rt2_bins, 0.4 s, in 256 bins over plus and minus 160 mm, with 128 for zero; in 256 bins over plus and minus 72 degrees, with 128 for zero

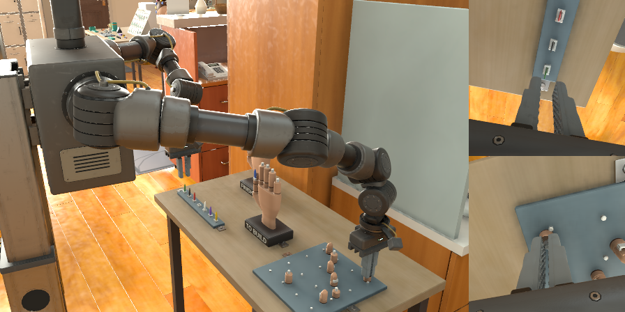R 649 -354 39, 0 0 -100, -99 -13 0, 6. L 377 289 86, 0 0 -100, -99 -13 0, 15. Base. Camera -26 -1089 749, 36 85 -39, 92 -40 -1

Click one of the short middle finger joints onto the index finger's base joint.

0 126 133 138 128 128 128 255 128 128 128 128 128 128 220 128 128 128
